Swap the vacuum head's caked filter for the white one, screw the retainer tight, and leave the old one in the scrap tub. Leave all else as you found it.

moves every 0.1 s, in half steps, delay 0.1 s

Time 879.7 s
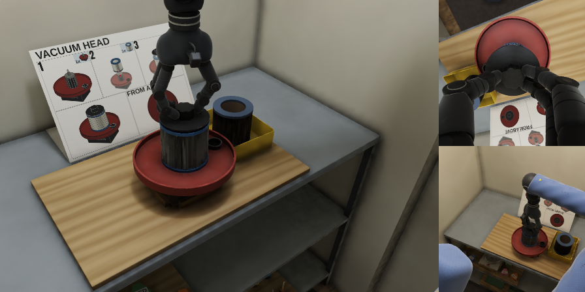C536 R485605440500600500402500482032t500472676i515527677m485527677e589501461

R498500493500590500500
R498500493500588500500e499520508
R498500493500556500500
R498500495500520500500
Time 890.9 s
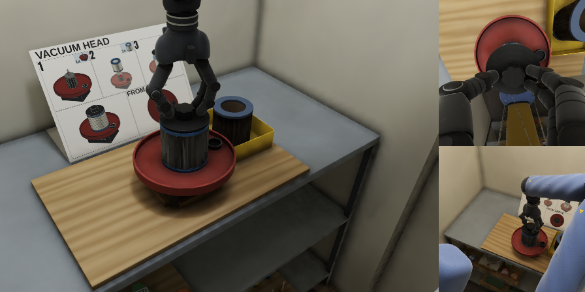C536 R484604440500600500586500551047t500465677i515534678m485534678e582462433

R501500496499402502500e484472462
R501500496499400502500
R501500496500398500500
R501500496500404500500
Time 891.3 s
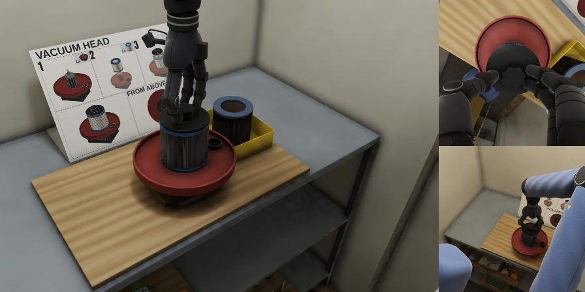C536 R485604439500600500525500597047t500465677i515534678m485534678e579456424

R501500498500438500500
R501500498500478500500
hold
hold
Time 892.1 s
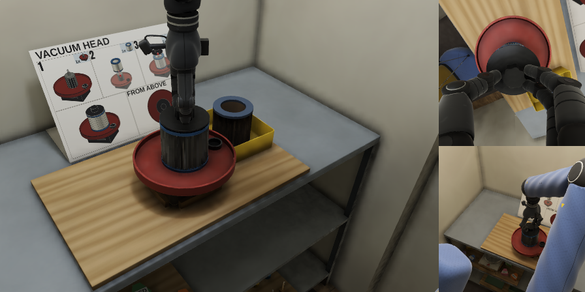C536 R485604439500600500488500599039t500469677i515531678m485531678e577453420

R501500496500502500500t500501500i500499500m500499500
R501500496500510500500t500512497i500491498m500491498
R499502497500544500500t500522491i500481494m500480494
R499502497503582499500t500528488i500477492m500476492
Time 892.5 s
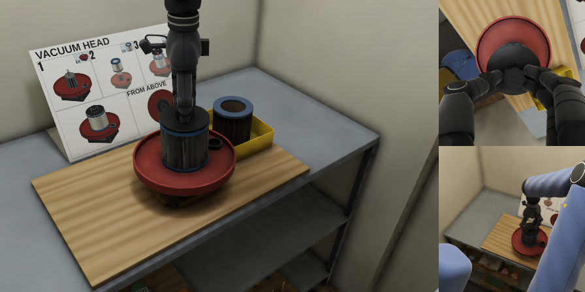C536 R485605439500600500496500600035t500472676i515530678m485530678e577454422

R499500497503600499500i500478493m500478493
R499500497500602500500t500528488i500477493m500478493e513530539
R500500500500600500500
R501500498500598500500
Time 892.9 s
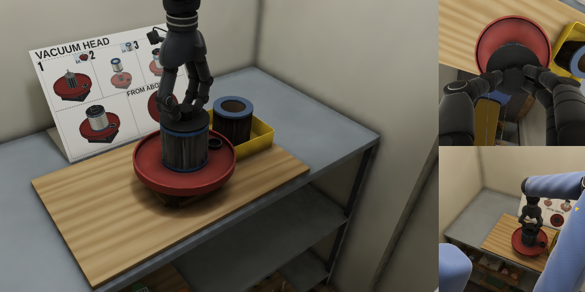C536 R484605440500600500566500575033t500473676i515528677m485528677e581460430

R501500498501598498500
R501500498501596498500e507530528
R501502498500596500500
R501500496500598500500
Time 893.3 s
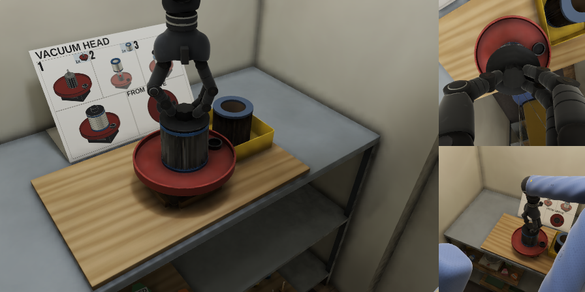C536 R484605440500600500600500509032t500473676i515528677m485528677e583467437

R501500496501598498500e504528525
R501502496501596498500
R501500496501596498500
R502500494501598498500e504530525
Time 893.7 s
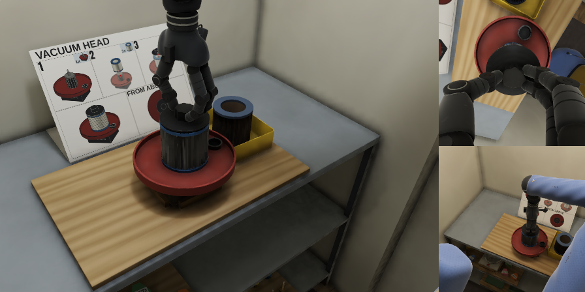C536 R484605441500600500579500438032t500473676i515528677m485528677e586474444

R502500494500598500500
R502500494500596500500e505530521
R502500494501596498500
R500500494501596498500
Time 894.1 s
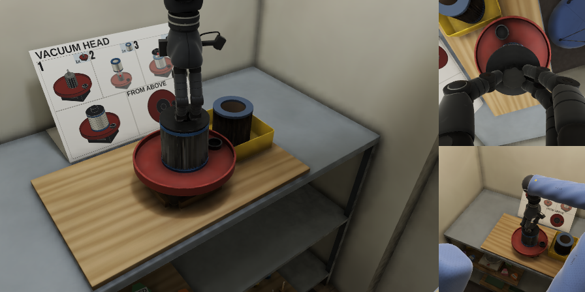C536 R485605441500600500515500401032t500473676i515528677m485528677e588480450

R500500494500598500500e503530520
R500500494500596500500
R500500494500594500500e501526515
R498500493500594500500
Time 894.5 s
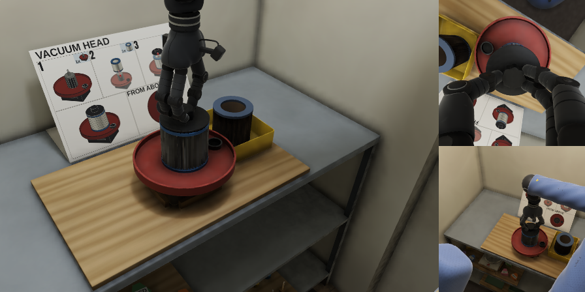C536 R485605441500600500443500418032t500473676i515528677m485528677e589487454

R498500493500592500500e499526515
R498500493500592500500
R498500493500592500500e498524512
R496500492500592500500
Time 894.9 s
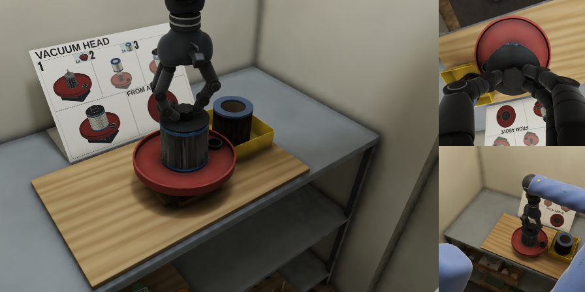C536 R486605440500600500403500476032t500473676i515528677m485528677e590493458

R496500492500592500500
R496500494500594500500e495524509
R496500494500580500500
R498500495500544500500
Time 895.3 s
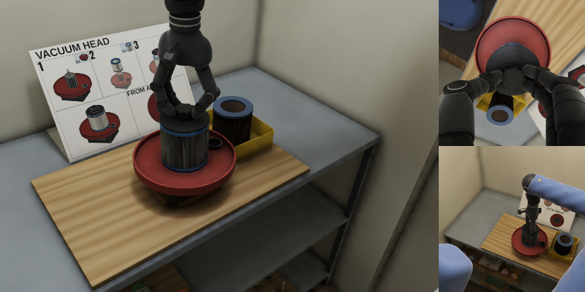C536 R486605440500600500411500545032t500473676i515528677m485528677e590498460

hold
hold
Rt500525490i500480494m500480494e496486492
Rt500512497i500491498m500491498e496478488
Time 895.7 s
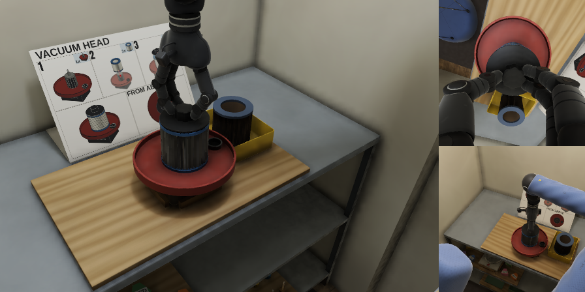C536 R486605440500600500417500556032t500473676i515528677m485528677e590500461

Rt500499500i500501500m500501500e495480490
R497500497500492500500t500498500i500502500m500502500e495480490
R497500497500458500500t500498500i500503500m500503500e496478488
R499500497500422500500t500497500i500504500m500504500
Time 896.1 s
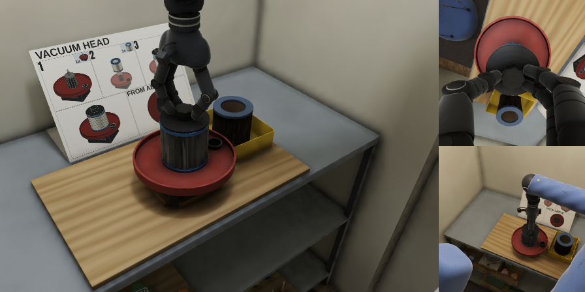C536 R485605440500600500413500550038t500470676i515530678m485530678e589494458

R501500498500408500500e499476487
R500500500500406500500t500498499
R501500498500408500500t500498500e497476486
R500500500500408500500t500498500i500501500m500501500
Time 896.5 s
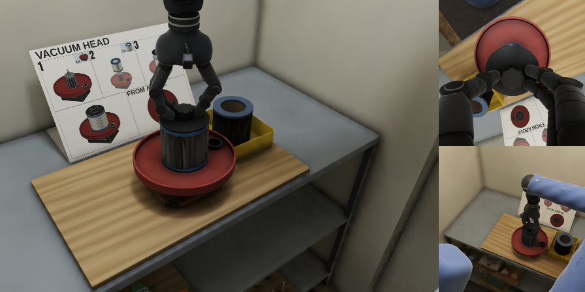C536 R485605440500600500402500482044t500467676i515533678m485533678e589489455

R498498499500408500500e497474484
R499500497499412502500t500498500i500501500e499488491
R499500497500416500500
R498500499500414500500
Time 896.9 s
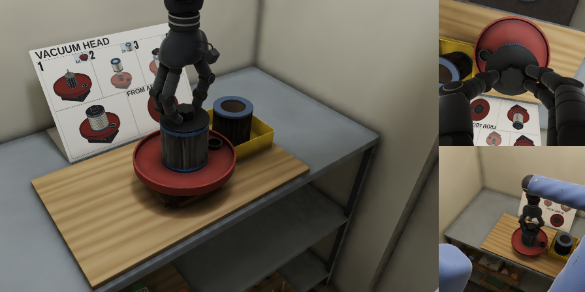C536 R485605440500600500436500423046t500465676i515534678m485534678e589484453

R497498497500408500500
R499500497500404500500e494472481
R499500497499404502500
R499500497500402500500e492470476
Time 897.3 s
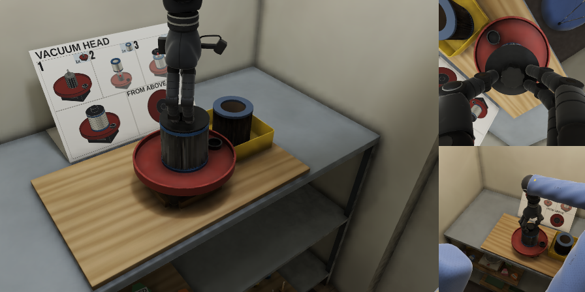C536 R485605440500600500502500400047t500464676i515534678m485534678e587480449

R499500497500402500500
R498500495500404500500e490470475
R500500496499404502500
R500500496499402502500e491470471
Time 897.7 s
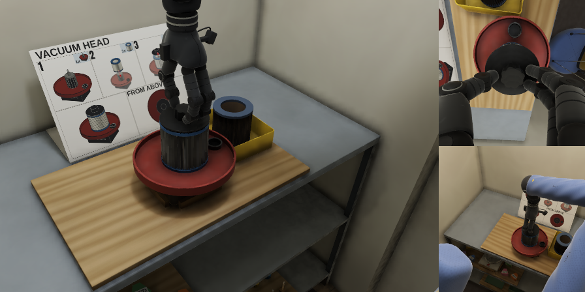C536 R484605440500600500571500429047t500464676i515534678m485534678e585473443

R499500497500404500500
R500498496500404500500
R500500496499404502500e488470470
R501500496499402502500
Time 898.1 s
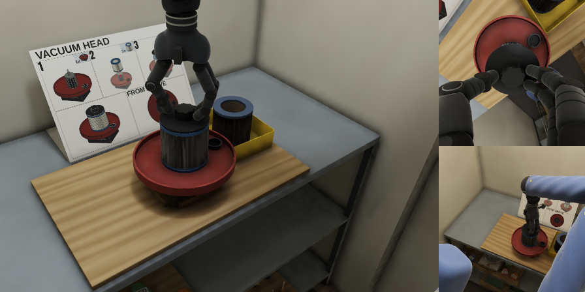C536 R484605440500600500600500497047t500464676i515534678m485534678e583466437

R500500496500402500500
R500500496500400500500
R501500496499398502500e487472461
R503500497499400502500
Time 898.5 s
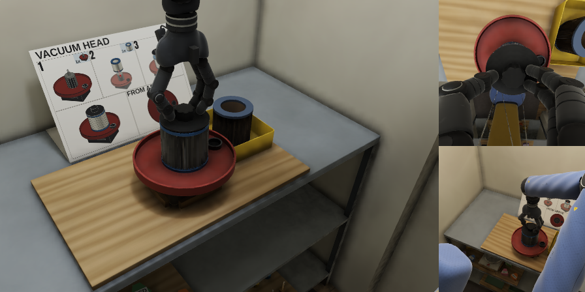C536 R484605440500600500574500568047t500464676i515534678m485534678e580460429

R501500496500410500500
R500500496500448500500
R501500498500484500500
hold
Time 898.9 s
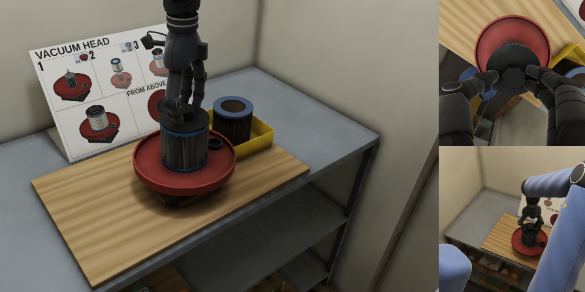C536 R485605439500600500529500596047t500464676i515534678m485534678e577455422

hold
Rt500504500i500495500m500496500
R500500496t500511500i500489500m500489500e503508514
Rt500508500i500493500m500494500
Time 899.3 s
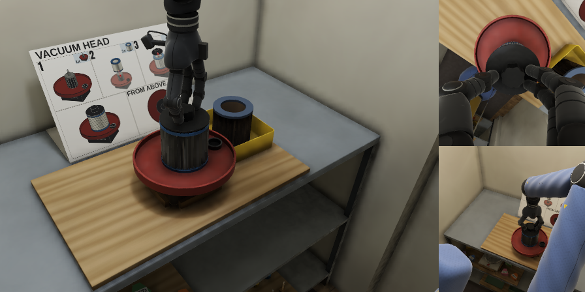C536 R485605439500600500529500596043t500466676i515532678m485532678e577455422

R501500498500502500500t500505499i500496499m500496499
Rt500513495i500489496m500490496
R500502496500508500500t500524490i500481493m500481493
R499500497500544500500t500525489i500479492m500480493
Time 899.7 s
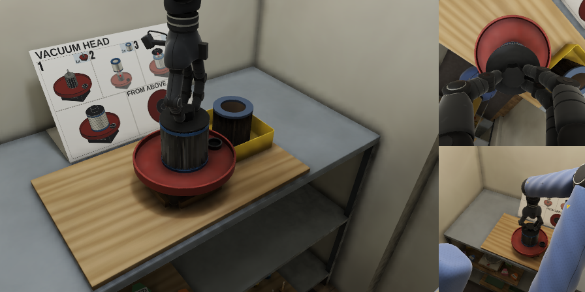C536 R485605439500600500531500595034t500472676i515529678m485528677e578456424

R499500497500584500500t500527489i500477492m500478493
R499500497500600500500i500477493
R498500499500602500500e511530534
R499500497501600498500
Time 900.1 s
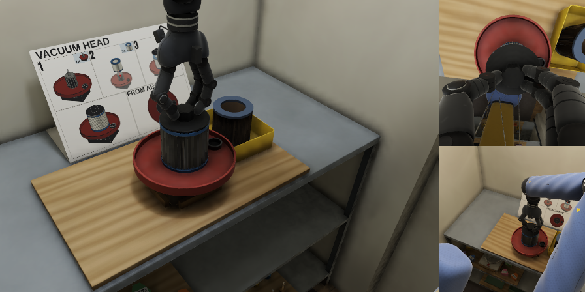C536 R484605440500600499581500559032t500473675i515528677m485527677e581461431

R499500497503598499500
R499500497502596501500
R501500498500598500500e509532533
R501502498500598500500
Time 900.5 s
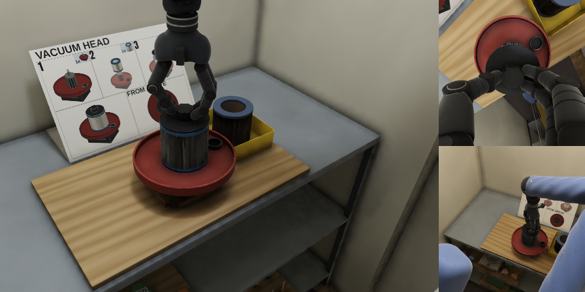C536 R484605440500600500599500487032t500472675i515527678m485527677e584467438

R501502498501596498500
R501500498500598500500e507532526
R501502496500598500500
R501500496501596498500
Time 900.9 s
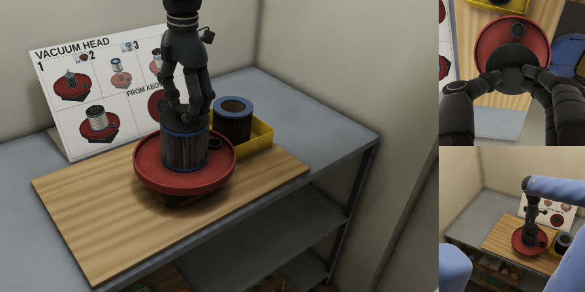C536 R484605440499600500563500422032t500472675i515527678m485526677e586474445

R501500496501596498500e502530522
R501500496500596500500
R502500494500598500500e505528521
R502500494501598498500
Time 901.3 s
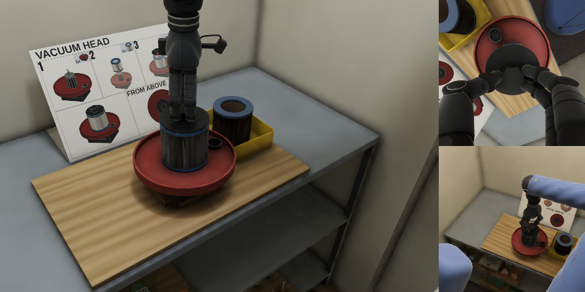C536 R485605441499600500492500400032t500472675i515527678m485526677e588481450

R502500494501596498500
R502500494500594500500e503528516
R500500494500592500500
R501500492501592498500
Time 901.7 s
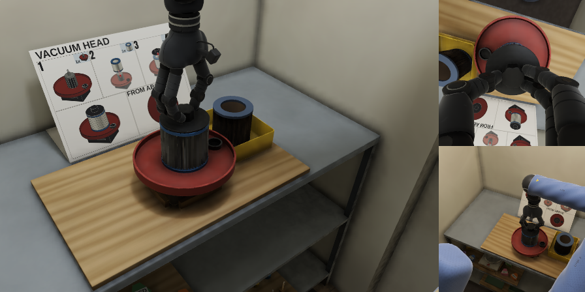C536 R485605441500600500427500432032t500472675i515527678m485526677e589487454

R501500492501592498500e498524512
R501500492500594500500e498520510
R499500491500592500500e498524512
R498500493500592500500e496526511
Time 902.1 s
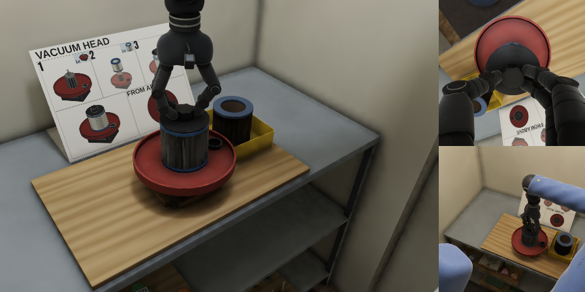C536 R485605440500600500400500498032t500472675i515527678m485527677e590493457

R498500493500592500500
R498500493500574500500
R498500493501538498500
hold
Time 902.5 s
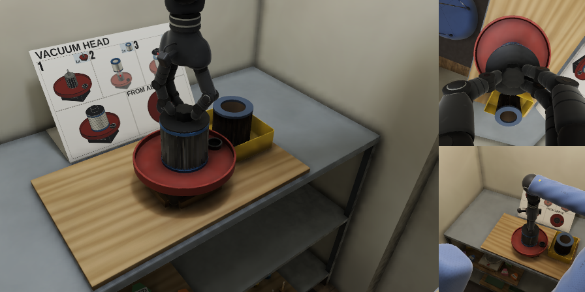C536 R485605440500600500416499555032t500472675i515527678m485526677e590498460

hold
Rt500522492i500482494m500483495e498490495
Rt500509497i500493498m500493498e498476489
R498500493498496499500t500499500i500501500m500501500e496476488
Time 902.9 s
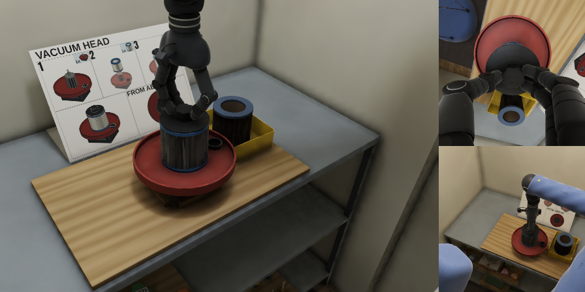C536 R485605440500600501417500556032t500472675i515527678m485527677e589498460

R498500495498490499500t500498500i500502500m500502500e498478489
R498500495500458500500t500497500i500502500m500503500
R500500496500422500500t500496500i500503500m500503500e497476486
R501500498500408500500t500495500i500504500m500505500
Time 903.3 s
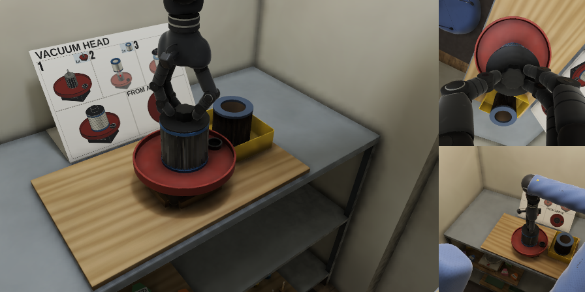C536 R485605440500600500404500527039t500468676i515531678m485531678e589491456

R498500499499406502500t500496501i500504500m500504500e499476487
R498500499500408500500
R500498500500414500500e495476483
R499500497500416500500e498490493
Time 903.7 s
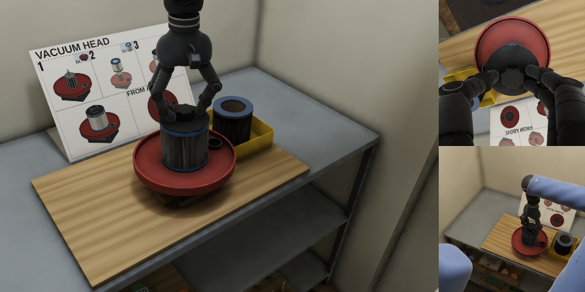C536 R485605440500600500406500466047t500464676i515534678m485534678e588487454

R501498498500414500500
R498500499500408500500
R497500497500406500500e494474483
R499500497500406500500
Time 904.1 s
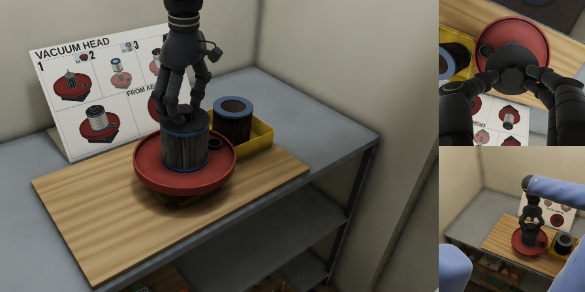C536 R485605440500600500449500414047t500464677i515534678m485535678e588483452

R499498497499406502500e495472479
R499502497499404502500
R499500497500402500500e490470475
R499500497500402500500
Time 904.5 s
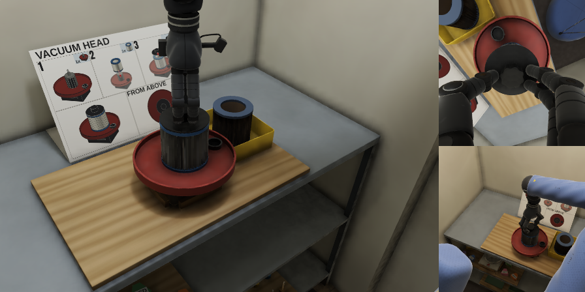C536 R485605440500600500521500402047t500464677i515534678m485535678e587477447

R497500497500402500500e489470472
R500500496500402500500
R500500496499404502500e490470471
R500500496499404502500
